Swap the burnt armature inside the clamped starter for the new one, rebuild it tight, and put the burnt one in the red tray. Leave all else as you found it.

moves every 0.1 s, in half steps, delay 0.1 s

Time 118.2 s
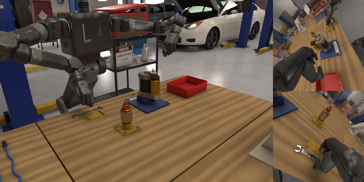C523 R433619483498600503562503421013t517526606i518565606m506543574r490540565l479539559e359537461 L543571545500600500554500584013t517473607i517433608m507457574r490460566l478461559e539539636

Rt501507499i501495499m500500499r500500499l500500499
R500498500500502500500t500502500i500501500m500500501r499500500l500500501
R500498500500512500500
R500496502500524500500t500498501r500500501l500500501
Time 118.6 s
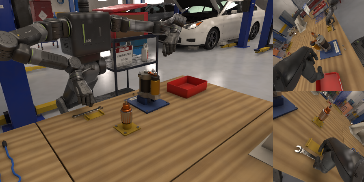C523 R433619483498600503560503420009t517529606i518564607m506543573r490540566l479539559e359537461 L543571545500600500554500584013t517473607i517433608m507457574r490460566l478461559e539539636

R500492502500538500500
R500490502500552500500
R500490502498566500500
R500488502498578502500
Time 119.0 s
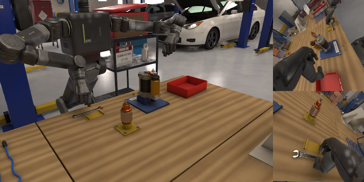C523 R433618483499600503539504408012t518528607i518566607m506543574r490540566l479539560e365540459 L543571545500600500554500584013t517473607i517433608m507457574r490460566l478461559e539539636

R499486504500590502500e590518496
R501486504500600500500e602490496
R502486502498606502500e604464498
R500488502497610504500e591448500
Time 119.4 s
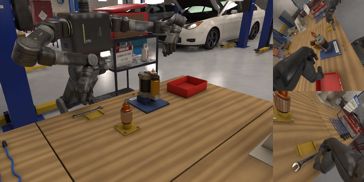C523 R433615484502600503467503406012t518528607i518566607m506543574r490540566l479539560e383543458 L543571545500600500554500584013t517473607i517433608m507457574r490460566l478461559e539539636

R500494502500614502500e568454505
R499500504500616502500e544468505
R499506504500614502500e518488503
R500512502500614500500
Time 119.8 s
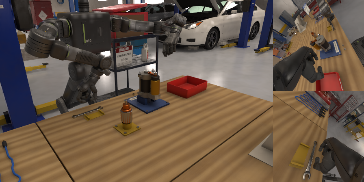C523 R433614485501600500409501460012t518528607i518566607m506543574r490540566l479539560e398534458 L543571545500600500554500584013t517473607i517433608m507457574r490460566l478461559e539539636

R500516502500608500500
R500518502502602500500
R500516502502590500500
R498514502500578500500
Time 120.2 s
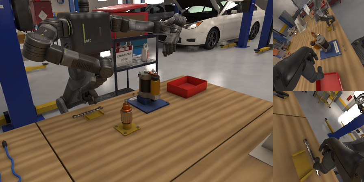C523 R434618485500600500406500535012t518528607i518566607m506543574r490540566l479539560e394538458 L543571545500600500554500584013t517473607i517433608m507457574r490460566l478461559e539539636

R498512502500566500500
R498510502500554500500
R498506502500540500500
R500504500500526498500
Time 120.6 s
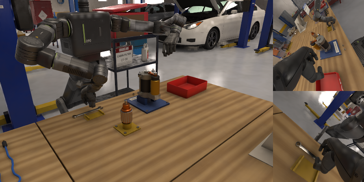C523 R434621485500600500429500570012t518528607i518566607m506543574r490540566l479539560e386541458 L543571545500600500554500584013t517473607i517433608m507457574r490460566l478461559e539539636

R500502500500514498500
R498500502
hold
hold
hold
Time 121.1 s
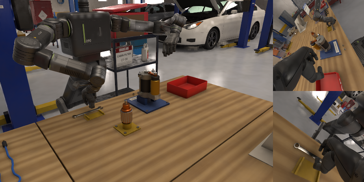C523 R434621485500600500439500579012t518528607i518566607m506543574r490540566l479539560e384542458 L543571545500600500554500584013t517473607i517433608m507457574r490460566l478461559e539539636

hold
R498516500500498500500
R498534500500496500500
R498540500
R498534500
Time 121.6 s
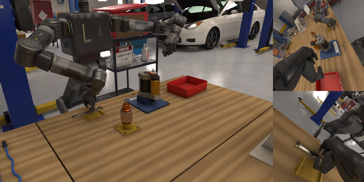C523 R434626485500600500437500578012t518528607i518566607m506543574r490540566l479539560e385543458 L543571545500600500554500584013t517473607i517433608m507457574r490460566l478461559e539539636

R498520500500500500500
Rt500503500i500498501
Rt500505500i500496501
Ri500495500
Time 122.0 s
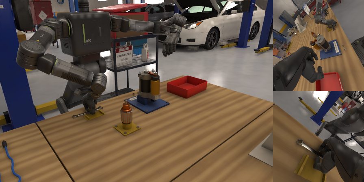C523 R434630485500600500437500578010t518529606i518565608m506543574r490540566l479539560e386546459 L543571545500600500554500584013t517473607i517433608m507457574r490460566l478461559e539539636

Ri500495500
Ri501495500
Rt500501500i501495500
Rt500502500i501495500
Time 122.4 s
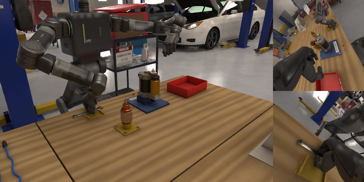C523 R434630485500600500437500578003t518533607i518559608m506543574r490540566l479539560e386546459 L543571545500600500554500584013t517473607i517433608m507457574r490460566l478461559e539539636

Rt500499499i500499499
Rt500501498i500498498m500500499r500500499l500500499
R498500502t500503498i500497498m500500497r500500497l501500497
hold
Ri501496499m500500497r500500497l501500497
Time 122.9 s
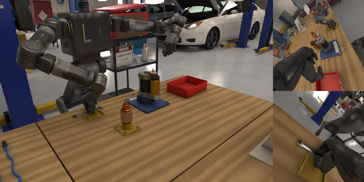C523 R434630485500600500437500578003t517533606i518558608m506543573r490540565l479539559e386546459 L543571545500600500554500584013t517473607i517433608m507457574r490460566l478461559e539539636

Rm500500497r500500497l500500498
Rm500500497r500500497l500500498
Ri500496498m500500497r500500497l500500498
hold
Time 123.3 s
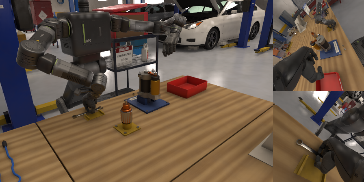C523 R434630485500600500437500578002t518533606i519558608m506543569r490540561l479539555e386546459 L543571545500600500554500584013t517473607i517433608m507457574r490460566l478461559e539539636

R498492502m500500497r500501498l500501498
R498486502
R498482500
R498478500m500501499r499501499l500501499
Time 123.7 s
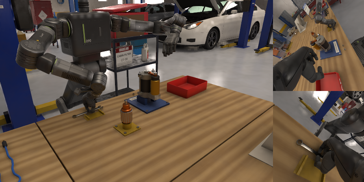C523 R434629485500600500437500578002t518534606i518558608m506544566r490540559l479540553e386545459 L543571545500600500554500584013t517473607i517433608m507457574r490460566l478461559e539539636

R498470500
R500460500
R500450500r500501499
R500444498500500498500
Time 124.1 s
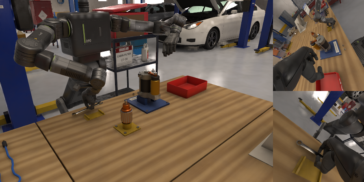C523 R434623485500600500437500578002t518534606i518558608m506544565r490541558l478541552e384543458 L543571545500600500554500584013t517473607i517433608m507457574r490460566l478461559e539539636

R506446487499500494500
R512456476498502489500
R515474470498502488500
R515492470498500488500
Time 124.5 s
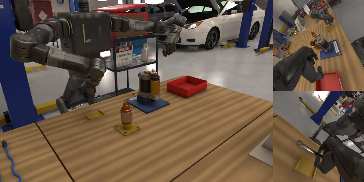C523 R435612482504600499438503578003t518534606i518558608m506544565r490542557l478541552e381538457 L543571545500600500554500584013t517473607i517433608m507457574r490460566l478461559e539539636

R515508468498500488500
R515520468498502488500
R509532479498502489500
R504540490
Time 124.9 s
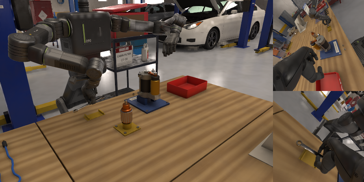C523 R439613475513599498439510578002t518534606i518558608m506544565r490542557l478541552e380538457 L543571545500600500554500584013t517473607i517433608m507457574r490460566l478461559e539539636

R500538498 L498498502
R500528500
R498522502
R498520502
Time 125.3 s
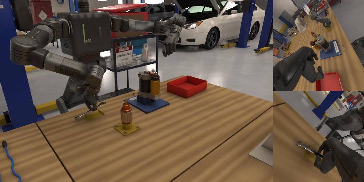C523 R440621474515599497439512579002t518534606i518558608m506544565r490542557l478541552e381541458 L543571545500600500554500584013t517473607i517433608m507457574r490460566l478461559e539539636

R498520502
R498518502t500502499i501497498
R498512502500498500500t500501500i500499500
Rt500499500i500501500
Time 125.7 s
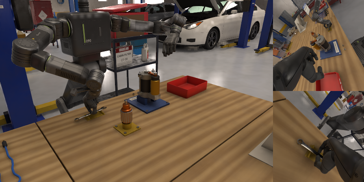C523 R440626474515599497439512579003t518534606i518558608m506544565r490542557l478541552e382544458 L543571545500600500554500584013t517473607i517433608m507457574r490460566l478461559e539539636

Rt500499500
Rt500498500i500503500
Rt500497500i500503500
R500494500t500494500i499507500m500500501r500500501l500500501
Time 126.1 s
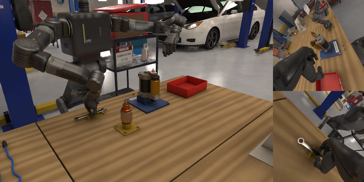C523 R440627474515599497439512578004t518532606i518559608m506544565r490542557l478541552e382544458 L543571545500600500554500584013t517473607i517433608m507457574r490460566l478461559e539539636

R500474500t500495501i499507500m500499505r500500502
R498454500t499497500m500500506r500498506l501497503e493474495
R498446502m500500506l501498505
R498450502m500500505r500500504
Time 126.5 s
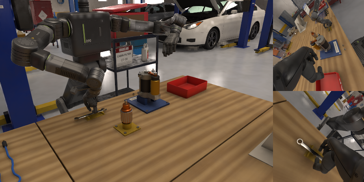C523 R440622474516599497439512578014t518526607i517567608m506544569r490541560l478540554e381541458 L543571545500600500554500584013t517473607i517433608m507457574r490460566l478461559e539539636

R498468500r500500502
R498488500r500500502l500500502
Rr500500502
Rl500500502
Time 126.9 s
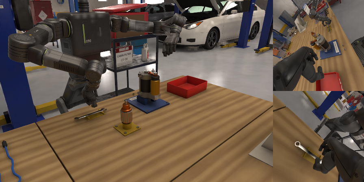C523 R440615474515599497439512578014t517526606i517567608m506544574r490540565l479539558e380538457 L543571545500600500554500584013t517473607i517433608m507457574r490460566l478461559e539539636

Rr500500501
Rt501498504i499504505m500500504
Rt501488514i500516515m499504523
Rt500474517i501529516m498526543
Rt499467512i506529510m500552545
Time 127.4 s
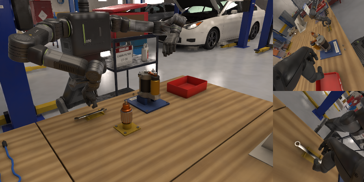C523 R440615474515599497439512578027t518519616i516579620m506544589r490540566l478539560e380538457 L543571545500600500554500584013t517473607i517433608m507457574r490460566l478461559e539539636

Rt499475503i506520501m501556526
Rt498487499i505508499m502534507
Rt498494499i502503499m501517500
hold
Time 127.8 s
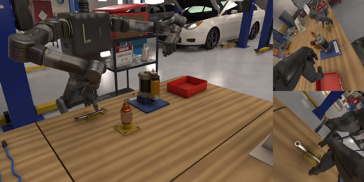C523 R440615474515599497439512578096t516490623i523602625m506601625r490540566l478539560e380538457 L543571545500600500554500584013t517473607i517433608m507457574r490460566l478461559e539539636

Rm500504500
hold
hold
R498496500498488498500t500505501i501499500m500499500
R496494497496474497500t500512502i501493501m500494500
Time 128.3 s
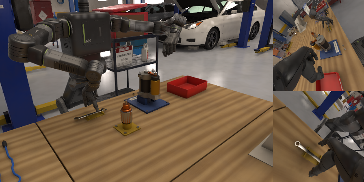C523 R440615474516599497438512578096t515488623i523604625m506606625r490540566l478539560e380538457 L543571545500600500554500584013t517473607i517433608m507457574r490460566l478461559e539539636

R492492497494460497500t500516501i500489500m500488500
R490490496493450495500t500513500i500493499m500488500
R489488494493436493500t500510500m500488500
R487486490493424491500t500511500i500494499m500488500
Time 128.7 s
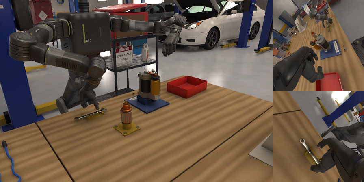C523 R439614473520598499418517554073t515505624i523592626m506594625r490540566l478539560e381537457 L543571545500600500554500584013t517473607i517433608m507457574r490460566l478461559e539539636

R488484488494410487500t500515500i500489500m500488500e490478498
R486484486494402485500t500513500i500488500m500488500e476476498
R486486486497396481500t500510500i500488500m500488500e464478500
R484490483501392482500t500509500i500488500m500488500
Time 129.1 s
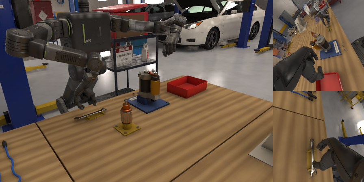C523 R437611470527596510404528491045t515520624i523580626m506579626r490540566l478539560e379533457 L543571545500600500554500584013t517473607i517433608m507457574r490460566l478461559e539539636

R486494484505390483500t500509500i500488500m500488500
R488500484508388485500t500502500i500489500m500494500
R491506482510388485500t500503500i500494500m500495500
R491510482512390488500t500502499i500499499m500498499e446496512
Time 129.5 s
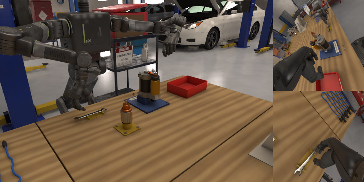C523 R434610468520592535443540428024t515527625i524566626m506566626r490540566l478539560e367531458 L543571545500600500554500584013t517473607i517433608m507457574r490460566l478461559e539539636

R490514486515392492500t501508498i500498499m500496499r500500498l501501498e464494509
R494514487515398494500t500501500i500499500m500499500r500499500l501500500e479496505 Le500494502
R496514489515408496500t500503500i500497500m500498500r500500499l500500499
R497512491512420498500t500503499i500496499m500498499r500500497l500500497
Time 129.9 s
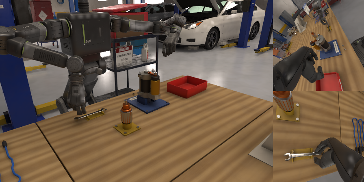C523 R432613465492586550509551414017t515531624i523564625m506563625r490540565l479539559e359530460 L543571545500600500554500584013t517473607i517433608m507457574r490460566l478461559e539539636

R497512495510434502500t500499500i500501500m500501500r500500501l500500501
R496508497508446501500i500502501
R498506498506460501500m500502501r500500502l500500502
R498504500504472501500
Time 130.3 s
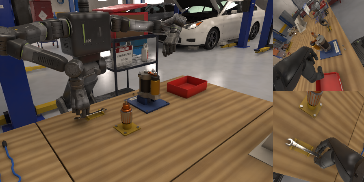C523 R430616464470582548545557431018t515531624i524564625m506564625r490540566l479539560e360531460 L543571545500600500554500584013t517473607i517433608m507457574r490460566l478461559e539538636

R498500502502486502500
hold
hold
hold
R498512500
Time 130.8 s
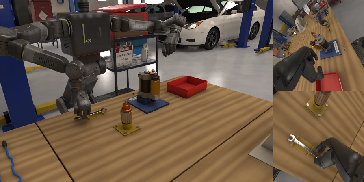C523 R430616464464581546550558436019t515530624i524564626m506564625r490540566l479539559e362531459 L543571545500600500554500584013t517473607i517433608m507457574r490460566l478461559e539538636

R498526502
R497532504
R499528504500502498500
R497518506
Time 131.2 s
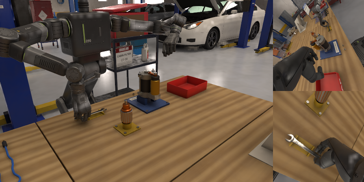C523 R430621464464581546550558436019t515530624i524564626m506564625r490540566l479539559e363533459 L543571545500600500554500584013t517473607i517433608m507457574r490460566l478461559e539538636

R493510507t500502501i500496500m500497500
Rt500504501i500494500m500495500
Rt500504500i500494499
Rt500506499i500493499m500495500
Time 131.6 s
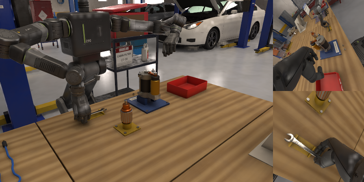C523 R429623464465582546550557435016t515531624i524562626m506562625r490540566l479539559e362534459 L543571545500600500554500584013t517473607i517433608m507457574r490460566l478461559e539538636

Rt500506500i500494500m500495500
R500498502t499500500i500501500m500495500
Rt500499500i500502500m500495500
Rt500502499i500499499m500499499
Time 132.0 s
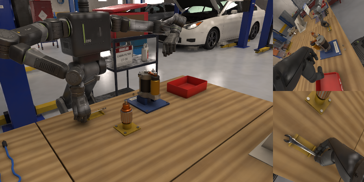C523 R429624465465582546550558435005t515536625i524555626m506556625r490540566l479539559e362534459 L543571545500600500554500584013t517473607i517433608m507457574r490460566l478461559e539538636

Rt501510497i499494499m500498498r500500499l500500499
Rt501517495i498491498m500496497r500500497l501500497
Rt502518493i498491497m499493496
Rt502516494m499492496r500500497l501501497
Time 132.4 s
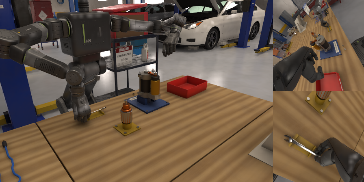C523 R429624465465582546550558435002t515538624i523554625m506554625r490540565l478539559e362534459 L543571545500600500554500584013t517473607i517433608m507457574r490460566l478461559e539538636

Rr500500497l501500498
Rl500500498
Rt502515495r500500497l500500498
R498496502l500500498
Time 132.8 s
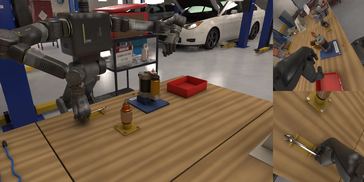C523 R429624465465582546550558435000t515539624i523553625m506554625r490540561l479539555e362534459 L543571545500600500554500584013t517473607i517433608m507457574r490460566l478461559e539538636

R498484502502502502500m500493497r500501497l500501498
R500472502505504505500e502486498
R500472502515508510500e513486496
R498478502525512518500t501515494i498491496r500501499l500501498
